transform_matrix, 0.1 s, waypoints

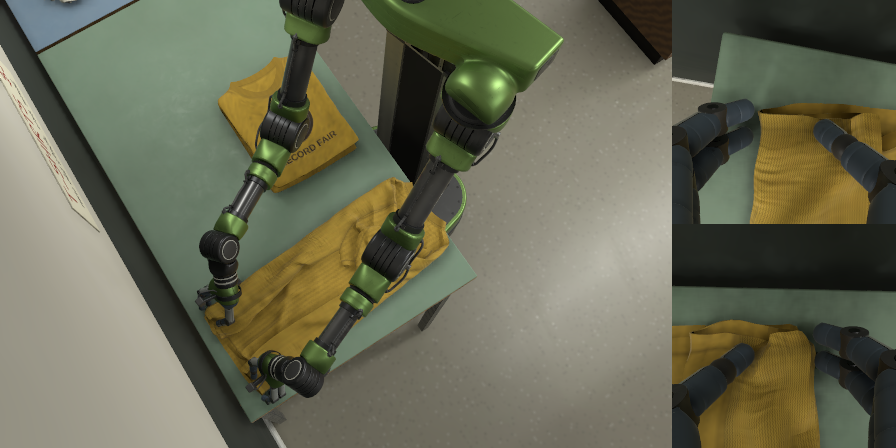R 721 -15 823, 51 -7 -86, -13 -99 0, 44, tips 0 -31 145, 12 30 147, -12 30 147. L 767 210 823, 41 -7 -91, -17 -99 0, 44, tips 0 31 145, 12 -30 147, -12 -30 147. Base. Camera 735 471 2715, -21 -21 -96, -68 73 -1
right matrix: 0.851 -0.132 0.509 0.721 -0.113 -0.991 -0.069 -0.015 0.513 0.001 -0.858 0.823; gripper: 0.044; thumb: 0.000 -0.031 0.145; index: 0.012 0.030 0.147; middle: -0.012 0.030 0.147
left matrix: 0.895 -0.167 0.414 0.767 -0.152 -0.986 -0.069 0.210 0.420 -0.001 -0.908 0.823; gripper: 0.044; thumb: 0.000 0.031 0.145; index: 0.012 -0.030 0.147; middle: -0.012 -0.030 0.147
base: 0.000 0.000 0.000

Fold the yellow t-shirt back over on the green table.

right matrix: 0.851 -0.132 0.508 0.722 -0.112 -0.991 -0.069 -0.015 0.513 0.001 -0.859 0.819
left matrix: 0.891 -0.166 0.423 0.767 -0.150 -0.986 -0.071 0.210 0.429 -0.001 -0.903 0.819; gripper: 0.045; index: 0.012 -0.030 0.146; middle: -0.012 -0.031 0.147
base: 0.000 0.000 0.001
